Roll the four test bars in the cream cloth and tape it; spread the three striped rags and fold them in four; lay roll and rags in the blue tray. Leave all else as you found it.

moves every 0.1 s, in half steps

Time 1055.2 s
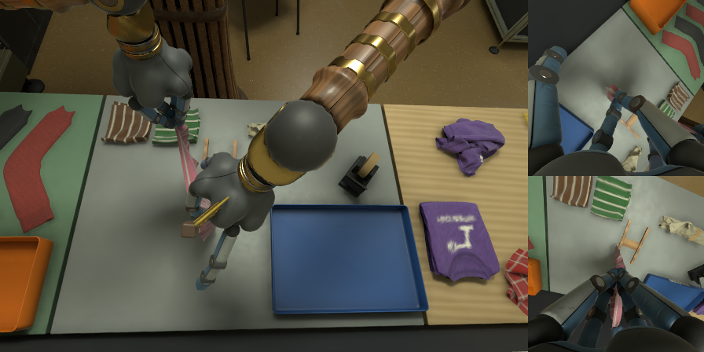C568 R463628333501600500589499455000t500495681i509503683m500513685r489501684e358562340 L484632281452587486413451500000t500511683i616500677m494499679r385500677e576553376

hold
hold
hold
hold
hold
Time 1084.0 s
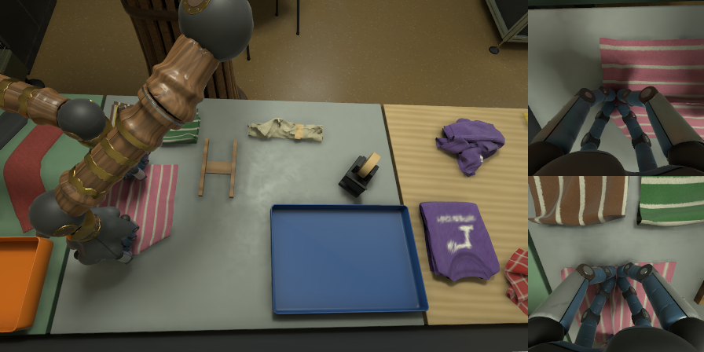C568 R421697331501600505571503430008t500486679i515500680m500514679r485500679e326602363 L422697276500600494428504570011t500516679i515500679m500485679r485500679e490578343

R501500498t500505500i494500500m500494500r505500500 L502500505t500496500i494500499m500505499r504500500
R501500498t500506499i493499499m500493499r506500499 L502500505t500495500i494499499m500506499r505500500
R499502497t500507499i497499498m499492499r507501499 L502500505t500495500i493499499m500506499r505501500
Rt500505499m499491501r508501499 L502500505502500501500t500494499i497499499m501507499r501501499
Rt500509496i487498494m498489494r510501495 Lt500497498i496499498m501505498r503501498
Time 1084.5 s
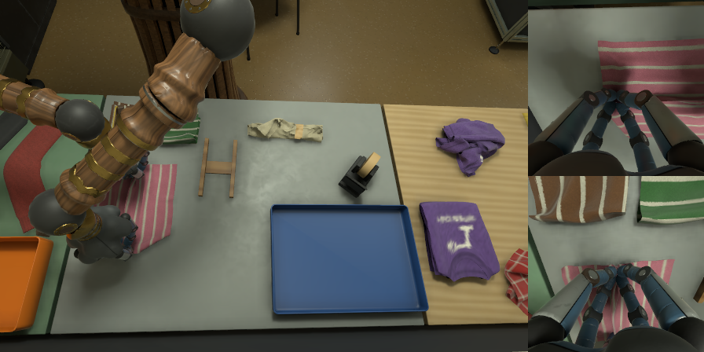C568 R421696330501600505571503430002t500489681i515502681m502511682r487498681e326602363 L422696276500600494428504570007t500513681i513501681m499487681r487498680e490577343

Rt500518489i472498485m498475483r524502484 Lt500488493i482499490m501517490r517502491
Rt500527482i460499474m498464472r536502473 Lt500479487i469499480m501529480r530502481
Rt500528481i458498470m498461469r538502471 Lt500473482i461498471m502537472r538502473
Li463498472
hold
R500502500497500501500 L501498503
R500496500 L501492503
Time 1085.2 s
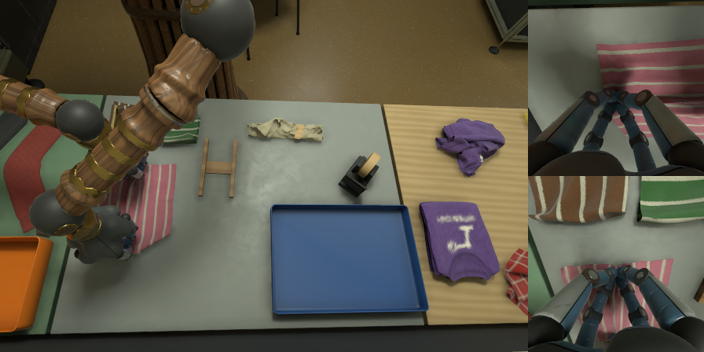C568 R421696330501600505571503430000t500490680i512502681m502510681r489498680e326602363 L422697276500600495428504570003t500512679i510502680m498489680r488497680e490578343

R499488502 L501484503
R501480503 L500476504m502536473
R501474503 L500472504503500499500
R501472503497500501500 L501472503e490488498
R499476502 L501476503
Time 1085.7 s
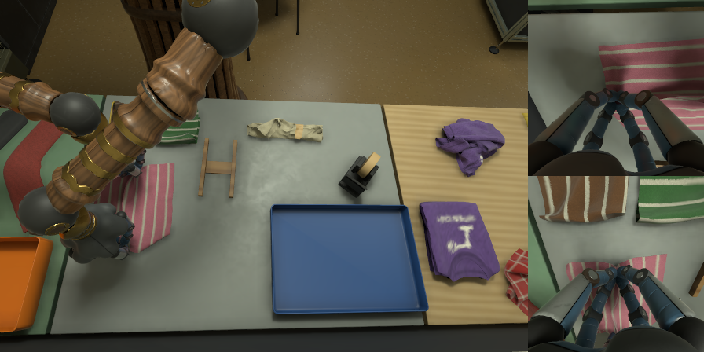C568 R421692330501600504571502430000t500490680i512502681m502510681r489498680e324600363 L422692277500600496428503570003t500512679i510502680m498489680r488497680e492574342

R501482503 L501480503
R502486501 L501484503
hold
hold
hold
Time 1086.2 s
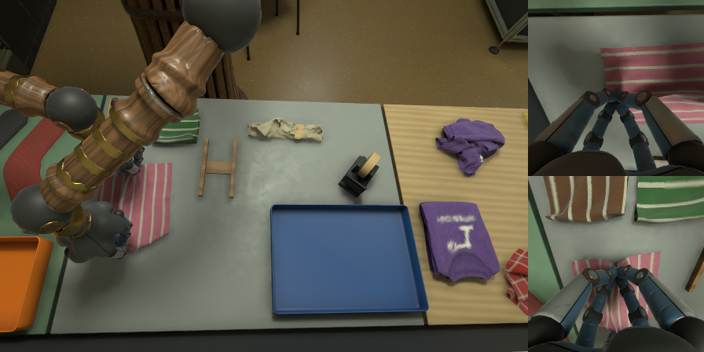C568 R421688330501600503571502430000t500490680i512502681m502510681r489498680e324598362 L421688277500600496428503570003t500512679i510502680m498489680r488497680e492572342

L501498503
hold
hold
hold
hold
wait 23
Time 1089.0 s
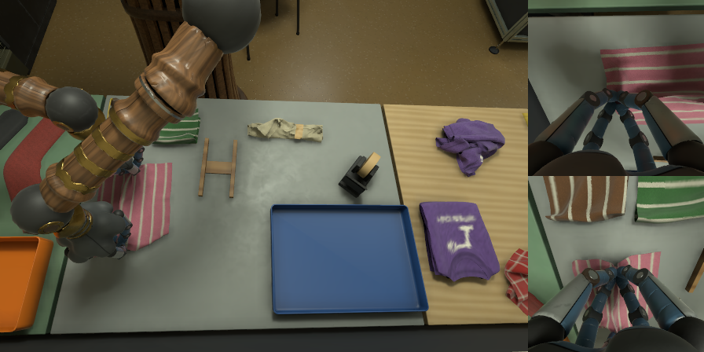C568 R421689330501600503571502430000t500490680i512502681m502510681r489498680e324599362 L421688277500600496428503570003t500512679i510502680m498489680r488497680e492572342

hold
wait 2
R501488503498500499500 L501488503502500501500
R498478504e495486496 L499478502
R497470503497500501500 L497468501
R498464506497500501500 L497464503502500501500
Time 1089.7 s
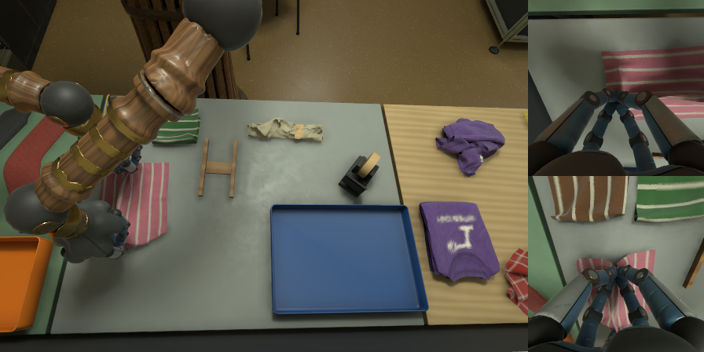C568 R420686330501600502571501430000t500490680i512502681m502510681r489498680e323596362 L421685277500600497428502570003t500512679i510502680m498489680r488497680e493570342

R498460506 L497460501
R498458504498500499500 L496458500504500500500
R497462503 L495460502e486482498
R496464505497500501500 L495464502
R494466504 L493464501
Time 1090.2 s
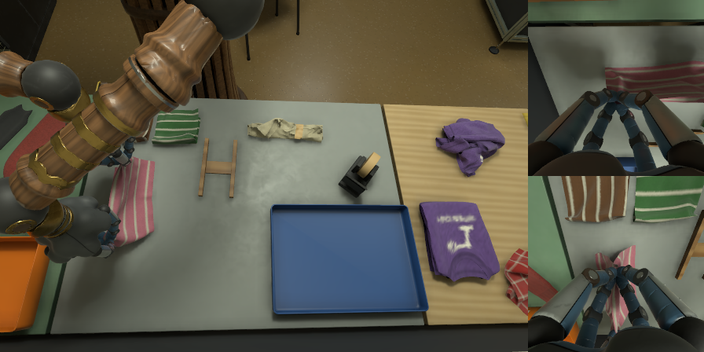C568 R419674330501600500571499430000t500490680i512502681m502510681r489498680e320592361 L419674276500600499428501570003t500512679i510502680m498489680r488497680e493564341

R494466504 L495466502
R493466501e492480494 L493466501502500501500
R493468501e492480494 L493466501
R492468503e490484498 L492466503
R492468503e492484499 L492466503
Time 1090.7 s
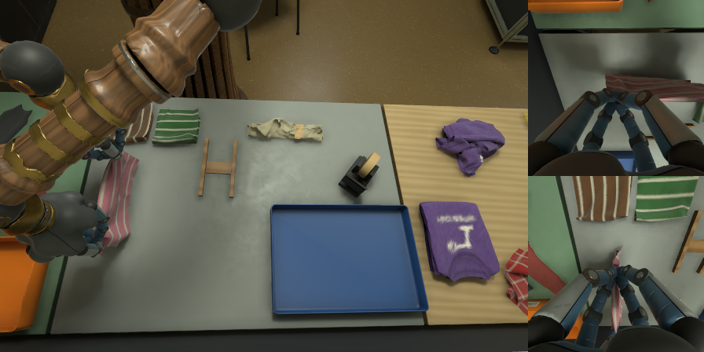C568 R416666331501600499571499430000t500490680i512502681m502510681r489498680e316587361 L417666276500600500428500570003t500512679i510502680m498489680r488497680e493560340

R492472503 L492470503
R492476503 L493474501
R495480502 L495480502
R497484501 L497486501
L501492503
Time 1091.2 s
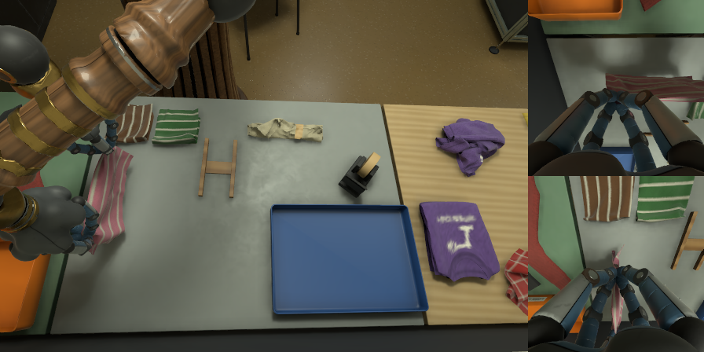C568 R414660331501600499571499430000t500490680i512502681m502510681r489498680e314584361 L415660276500600500428500570003t500512679i510502680m498489680r488497680e492557340

hold
hold
R501498503
L501498503
hold
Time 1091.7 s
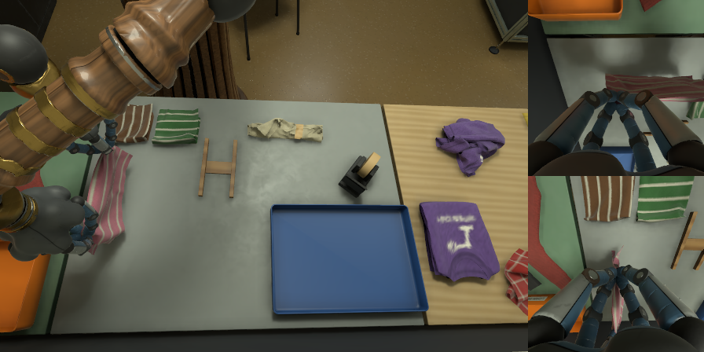C568 R414660331501600500571499430000t500490680i512502681m502510681r489498680e314584361 L415659276500600500428500570003t500512679i510502680m498489680r488497680e492557340

hold
hold
hold
hold
hold
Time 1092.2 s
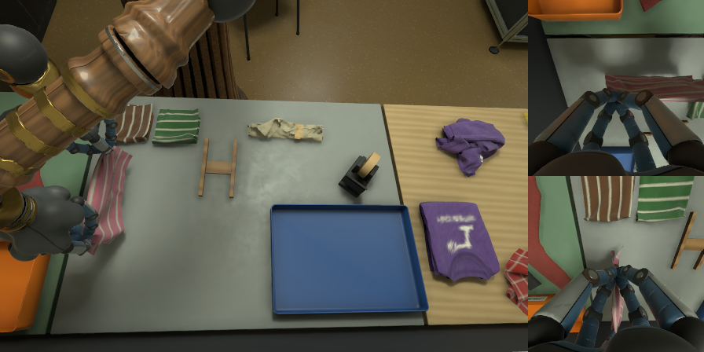C568 R414660331501600500571499430000t500490680i512502681m502510681r489498680e314584361 L415659276500600500428500570003t500512679i510502680m498489680r488497680e492557340

hold
hold
hold
hold
hold
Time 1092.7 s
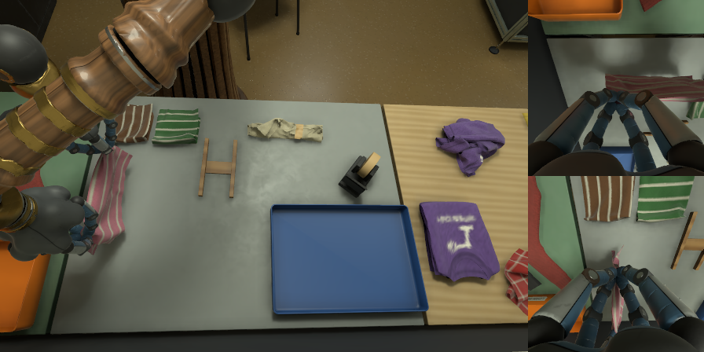C568 R414660331501600500571499430000t500490680i512502681m502510681r489498680e314584361 L415659276500600500428500570003t500512679i510502680m498489680r488497680e492557340

hold
hold
hold
hold
hold
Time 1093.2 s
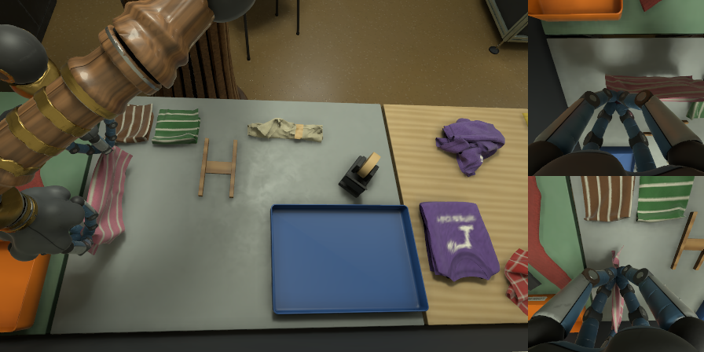C568 R414660331501600500571499430000t500490680i512502681m502510681r489498680e314584361 L415659276500600500428500570003t500512679i510502680m498489680r488497680e492557340

hold
hold
hold
hold
hold
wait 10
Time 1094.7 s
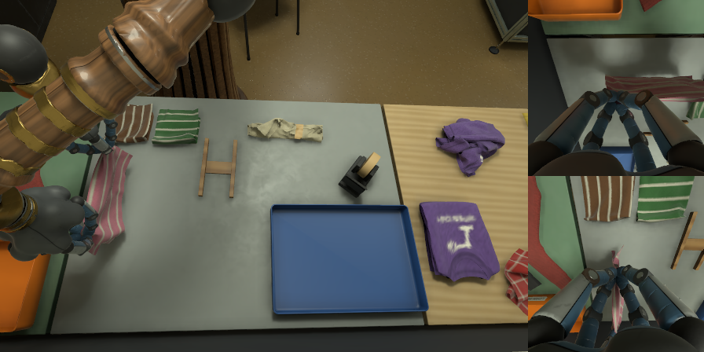C568 R414660331501600500571499430000t500490680i512502681m502510681r489498680e314584361 L415659276500600500428500570003t500512679i510502680m499489680r488497680e492557340

hold
hold
hold
hold
hold
hold
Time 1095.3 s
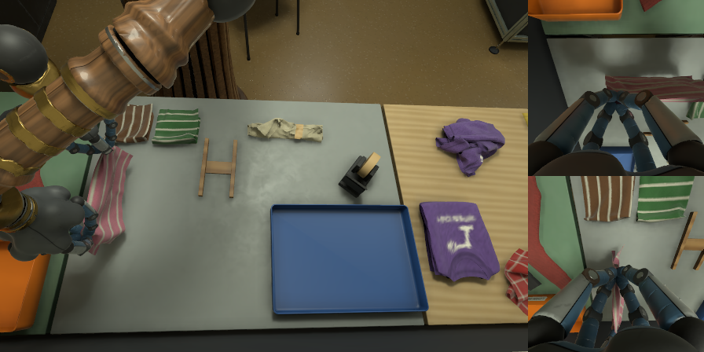C568 R414660331501600500571499430000t500490680i512502681m502510681r489498680e314584361 L415660276500600500428500570003t500512679i510502680m499489680r488497680e492557340

hold
hold
hold
hold
hold
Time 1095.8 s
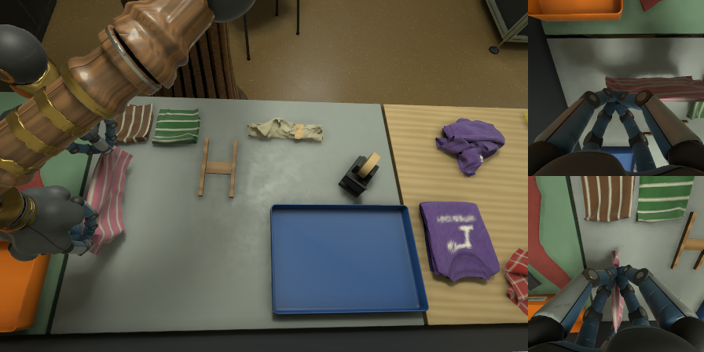C568 R414660331501600500571499430000t500490680i512502681m502510681r489498680e314584361 L415659276500600500428500570003t500512679i510502680m499488680r488497680e492557340

hold
hold
hold
hold
hold
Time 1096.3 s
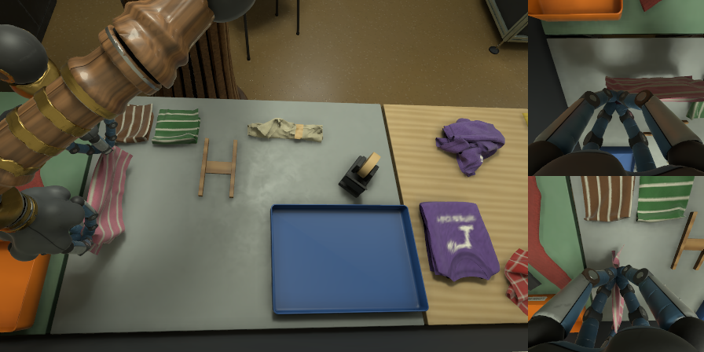C568 R414660331501600500571499430000t500490680i512502681m502510681r489498680e314584361 L415660276500600500428500570004t500512679i510502680m499488680r488497680e492557340

hold
hold
hold
hold
hold
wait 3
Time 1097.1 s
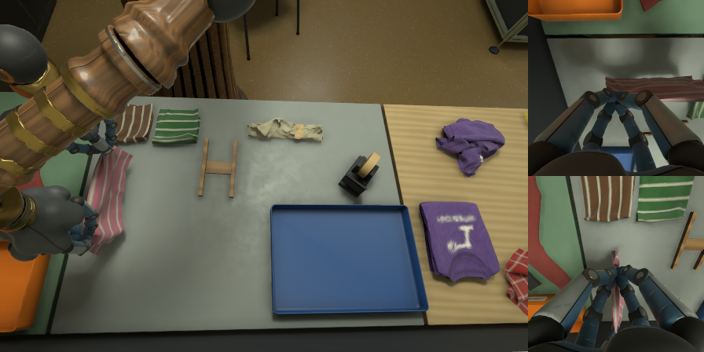C568 R414660331501600500571499430000t500490680i512502681m502510681r489498680e314584361 L415660276500600500428500570004t500512679i510502680m499488680r488497680e492557340

hold
hold
hold
hold
hold
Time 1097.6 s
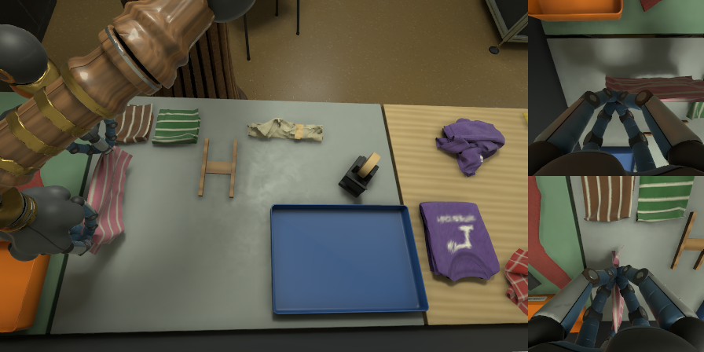C568 R414660331501600500571499430000t500490680i512502681m502510681r489498680e314584361 L415659276500600500428500570004t500512679i510502680m499488680r488497680e492557340

hold
hold
hold
hold
hold
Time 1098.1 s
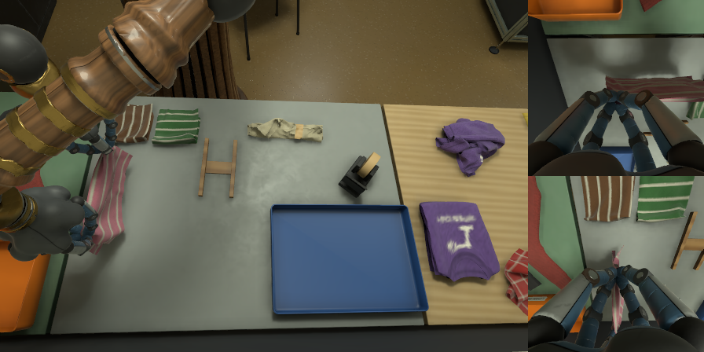C568 R414660331501600500571499430000t500490680i512502681m502510681r489498680e314584361 L415659276500600500428500570004t500512679i510502680m499488680r488497680e492557340

R506498502500496500500 L514498504498496499500
R513498501500492500500 L526498504498492499500e512498498
R517500501500490500500 L536498506500490500500e523492501
R518500499500488500500 L541496506501488503500
R520498500498486499500 L550498506500484500500
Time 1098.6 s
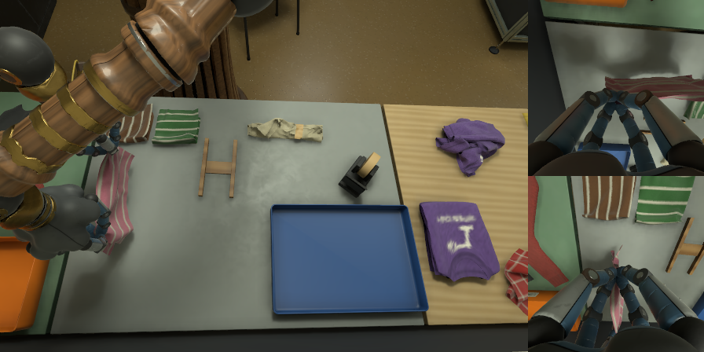C568 R417660330501600500577499436000t500490680i512502681m502510681r489498680e317583360 L423659277500600499422500563004t500512679i510502680m499488680r489496680e499554340

R524498499498482499500 L553500507500482500500
R524500499500480500500 L557500509500482500500
R525500497500480500500 L562500508502480501500e542494504
R525500497500480500500 L562500508502480501500m501537472
R525500497499480502500 L562498508500480500500
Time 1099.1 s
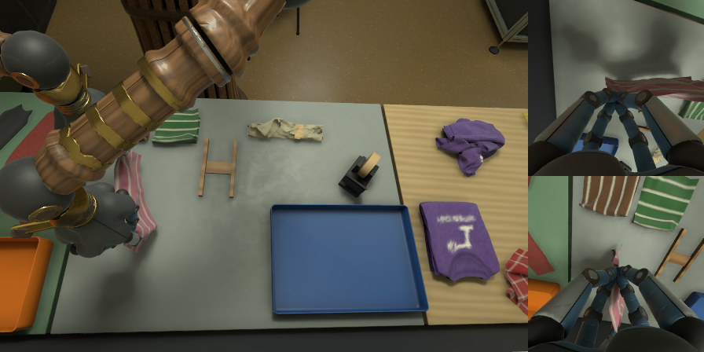C568 R424660329501600500587499452000t500490680i512502681m501510681r489498680e322582356 L438660278500600500412500548004t500512679i510502680m499488680r489496680e512552341

R526498500498480499500 L562498508500480500500
R524498499498482499500 L560498508500480500500
R522500498500482500500e523490486 L555500508500482500500e536496508
R522500498500482500500 L551500508503484499500e529496508
R518498499500484500500 L547498507503486499500e527500509
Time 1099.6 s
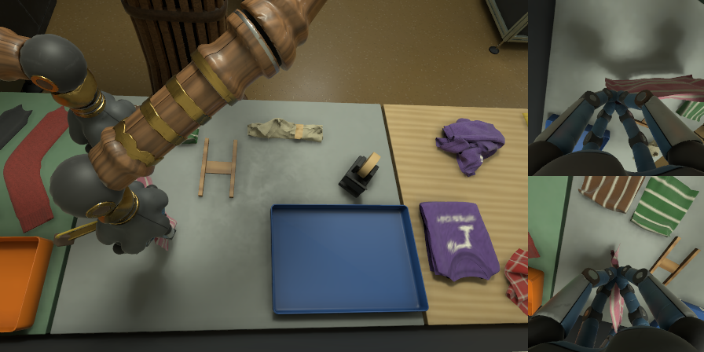C568 R430660328501600500595499468000t500490680i511501681m501510681r489498680e328580352 L454660280500600500405500532004t500512679i510502680m499488680r489496680e525549344

R515498500498488499500 L541498506500486500500e527500509
R513498501498490499500 L531498504500488500500
R508500501500492500500m499461470 L522498505500492500500
R504500502
L504498502
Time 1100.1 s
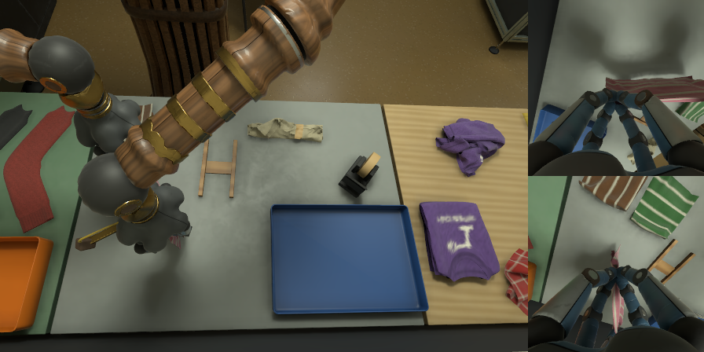C568 R433660328501600500597499474000t500490680i511501681m501510681r489498680e331579351 L460660281500600500403500525004t500512680i510503680m499488680r489496680e531548346

hold
hold
hold
hold
hold
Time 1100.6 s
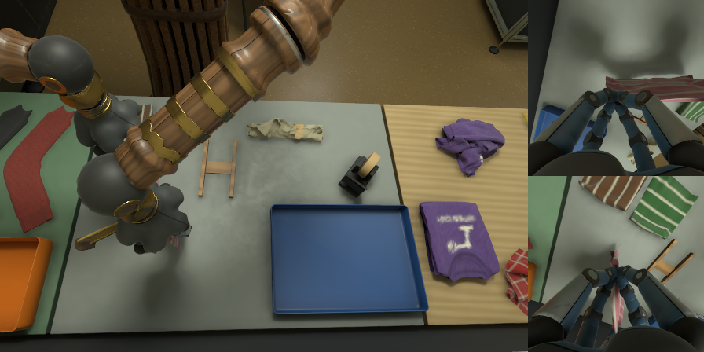C568 R432660328501600500597499474000t500490680i511501681m501510681r489498680e331579351 L460660281500600500403500525004t500512679i510503680m500488680r489496680e531548346

hold
hold
hold
hold
hold
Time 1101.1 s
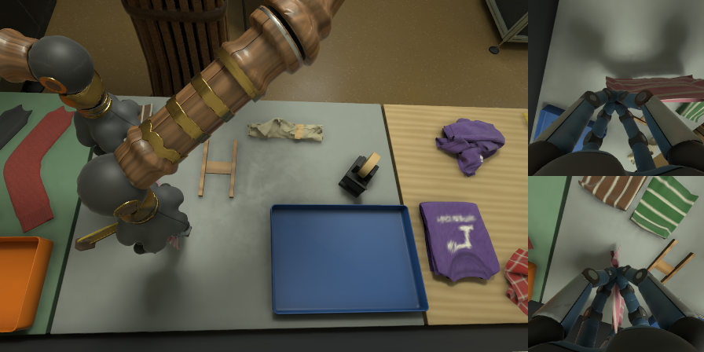C568 R432660328501600500597499474000t500490680i511501681m501510681r489498680e331579351 L460660280500600500403500525004t500512680i510503680m500488680r489496679e531548346

hold
hold
hold
hold
hold
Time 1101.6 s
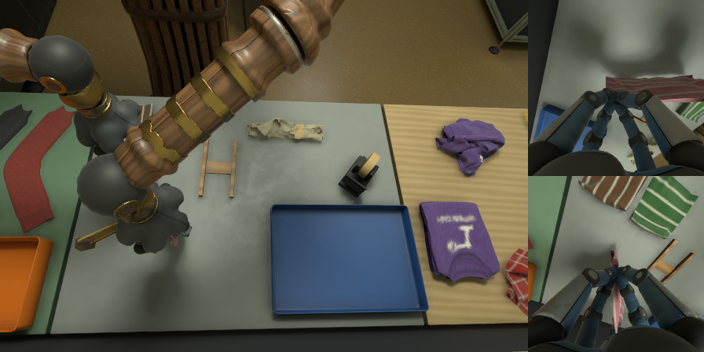C568 R432660328501600500597499474000t500490680i511501681m501510681r489498680e331579351 L460660281500600500403500525004t500512680i510503680m500488680r489496679e531548346

hold
hold
hold
hold
hold
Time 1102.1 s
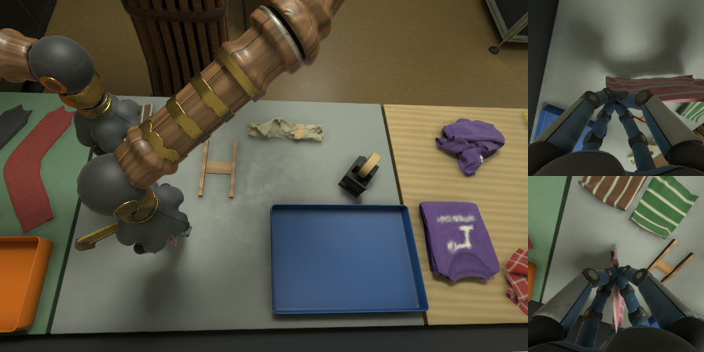C568 R432660328501600500597499474000t500490680i511501681m501510681r489498680e331579351 L460660280500600500403500525004t500512680i510503680m500488680r489496679e531548346

hold
hold
hold
hold
hold
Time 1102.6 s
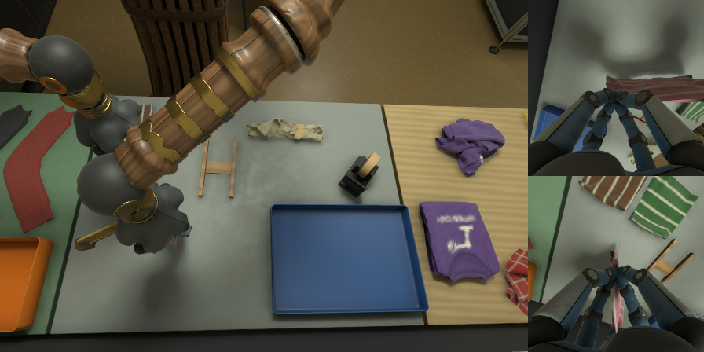C568 R432660328501600500597499474000t500490680i511501681m501510681r489498680e331579351 L460660281500600500403500525004t500512680i510503680m500488680r489496679e531548346

hold
hold
hold
hold
hold
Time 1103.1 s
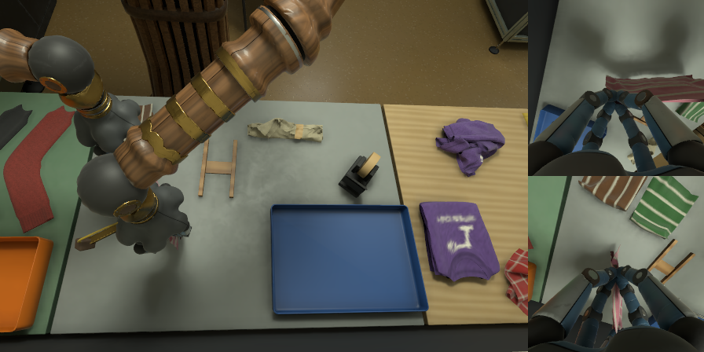C568 R432660328501600500597499474000t500490680i511501681m501510681r489498680e331579351 L460660281500600500403500525004t500512680i510503680m500488680r489496679e531548346

hold
hold
hold
hold
hold
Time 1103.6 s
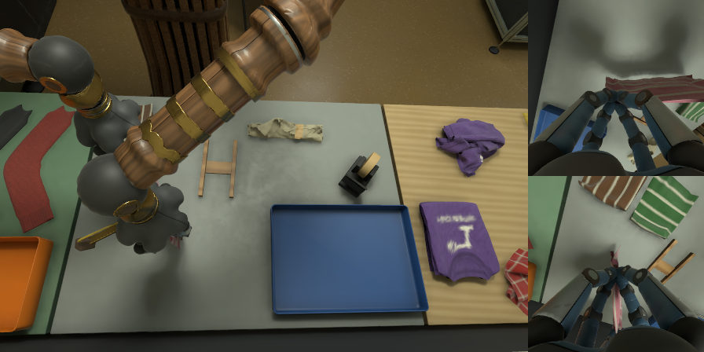C568 R432660328501600500597499474000t500490680i511501681m501510681r489498680e331579351 L460660281500600500403500525004t500512680i510503680m500488680r489496679e531548346

hold
hold
hold
hold
hold
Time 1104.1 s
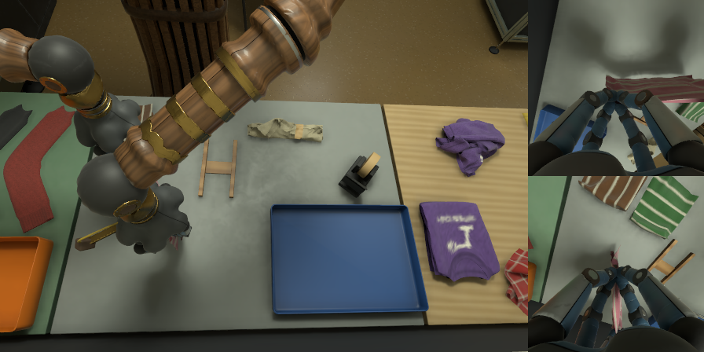C568 R432660328501600500597499474000t500490680i511501681m501510681r489498680e331579351 L460660281500600500403500525004t500512680i510503680m500488680r489496679e531548346

hold
hold
hold
hold
hold
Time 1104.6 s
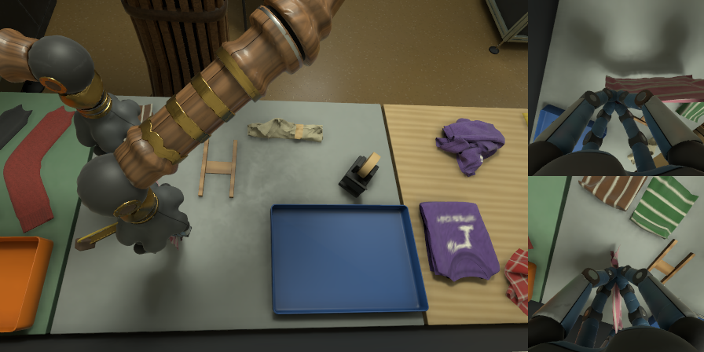C568 R432660328501600500597499474000t500490680i511501681m501510681r489498680e331579351 L460660280500600500403500525004t500512680i510503680m500488680r489496679e531548346

hold
hold
hold
hold
hold
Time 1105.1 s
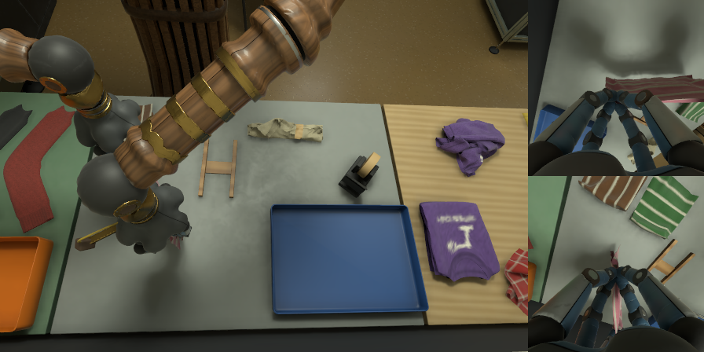C568 R432660328501600500597499474000t500490680i511501681m501510681r489498680e331579351 L460660281500600500403500525004t500512680i510503680m500488680r489496679e531548346

hold
hold
hold
hold
hold
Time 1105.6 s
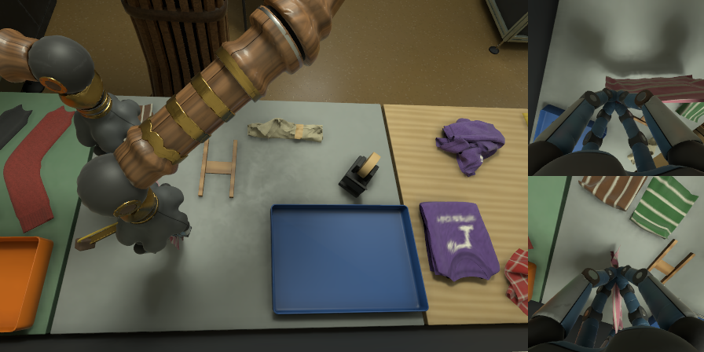C568 R432660328501600500597499474000t500490680i511501681m501510681r489498680e331579351 L460660280500600500403500525004t500512680i510503680m500488680r489496679e531548346

hold
hold
hold
hold
hold
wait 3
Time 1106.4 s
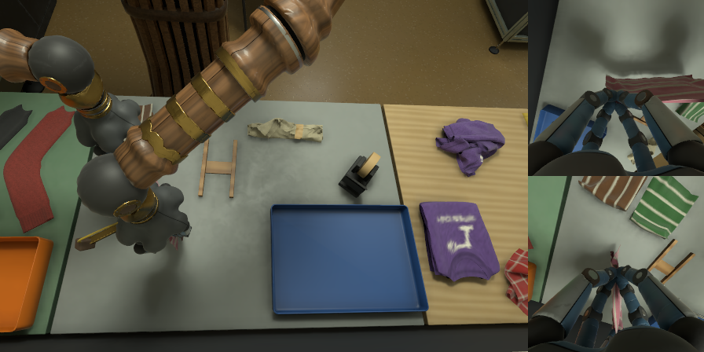C568 R432660328501600500597499474000t500490680i511501681m501510681r489498680e331579351 L460660281500600500403500525004t500512680i510503680m500488680r490496679e531548346

hold
hold
hold
hold
R506500492 L505506493498500499500
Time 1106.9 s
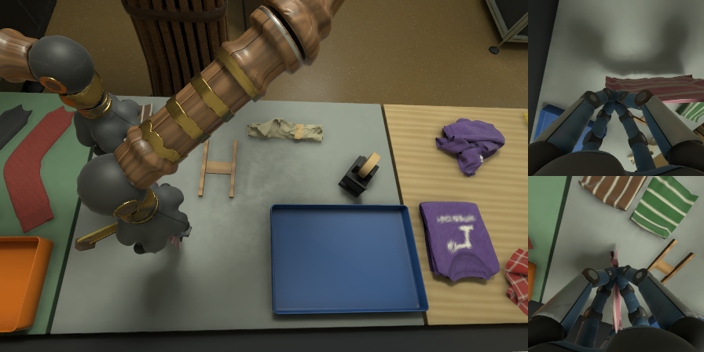C568 R432660328501600500597499474000t500490680i511501681m501510681r489498680e331579351 L460660281500600500403500525004t500512680i510503680m500488680r490496679e531548346

R515502480 L512512481
R520504474 L515516474497500497500
R519506471 L516520472495502496500
R518506473 L515522474495502496500
R519506475498502499500 L514520476495500496500
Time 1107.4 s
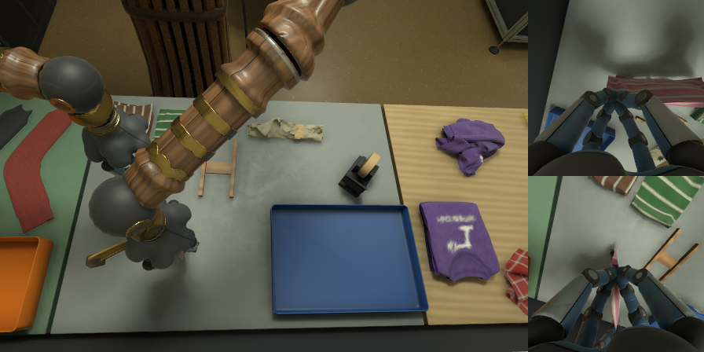C568 R437662321501600500597499474000t500490680i511501681m501510681r489498680e337580349 L464666273502600497403503526004t500512680i510503680m501488680r490496679e528553345

R514504482 L510514482495502496500
R508504490500502500500 L504512491495502496500e479510493
R500504500500504500500e503502499 L497508501497504497500e483504495
R495504513499506497500e492502503 L491504511498506499500
R487502525499506497500 L482502523498506499500
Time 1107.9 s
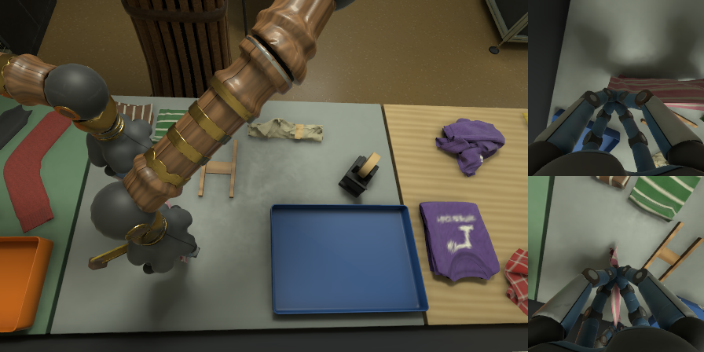C568 R439664319502600500595498470000t500490680i511501681m501510681r489498680e338581348 L464669272505600495404506529004t500512680i510503680m501488680r490496679e526554345

R482504534499506497500 L475502529499506497500
R480504537499506497500 L467502532499506497500
R478504538501508498500 L463502532498506499500
R476506536501508498500 L460504529500508500500
R476508531501508498500 L458504522501508498500e468506493
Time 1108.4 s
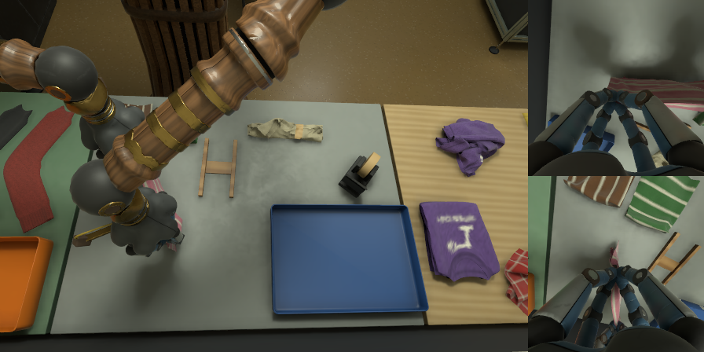C568 R433665328504600499593496464000t500490680i511501681m501510681r489498680e330584353 L456670279506600494406508534004t500512680i510503680m501488680r490496679e524553344

R474510526502510494500 L455506514499510497500e455508488
R472514521501514492500 L449506509497514497500e449510487
R468522519502516490500 L442510508498516495500e447516491
R468522515503516488500 L438508504498518495500e436520488
R466526514503516488500 L434516507500518496500e434524492
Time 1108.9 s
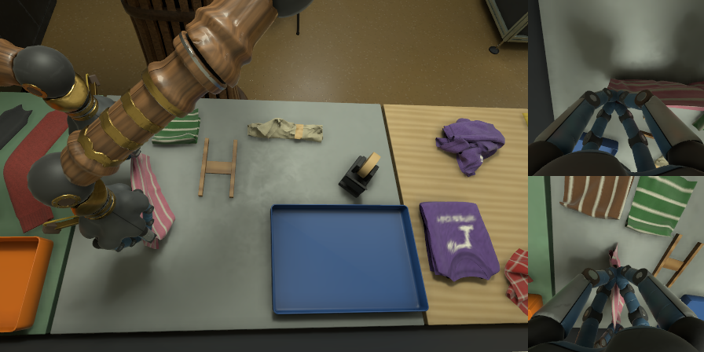C568 R425671333513599500587489451000t500490680i511501681m501510681r489498680e318591362 L440674281509599491413512548004t500512680i510503680m501488680r490496679e511555341

R465528511503516488500 L435516505498516495500e430526492
R462528508503516488500 L434516503495516496500e429526494
R462532508504516486500 L434524503496516494500e426532500
R460534503504514486500 L433526500496514494500e417530502
R460536503504512486500 L432530502496514494500
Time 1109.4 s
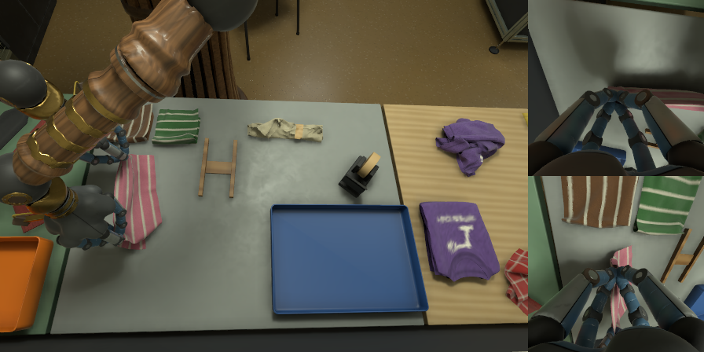C568 R415680334525597500577480439000t500490680i511501681m501510681r489498680e305600377 L421680281513598488422518559004t500512680i510503680m501488680r490496679e492561340

R460536503504512486500 L438530502495512496500
R464532504503512488500e466526555 L445528503497512497500
R464528502502510490500e469516548 L452524502495510496500
R466528503502506490500e475514544 L455524503495506496500
R467526501502504490500e478514543 L458524502497504497500
